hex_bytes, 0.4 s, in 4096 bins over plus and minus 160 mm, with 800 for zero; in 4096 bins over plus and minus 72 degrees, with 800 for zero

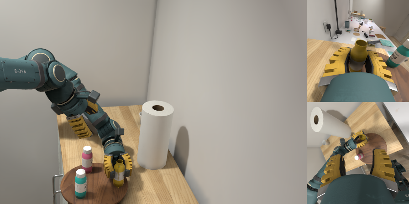R -129 546 867, 50 82 29, -6 37 -93, 62. L -34 750 902, 28 17 -95, -96 0 -28, 31. Camera 1725, 5 47 88, 99 -10 0

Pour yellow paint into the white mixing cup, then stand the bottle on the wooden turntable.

8008008008008008004DC800800800800800800735
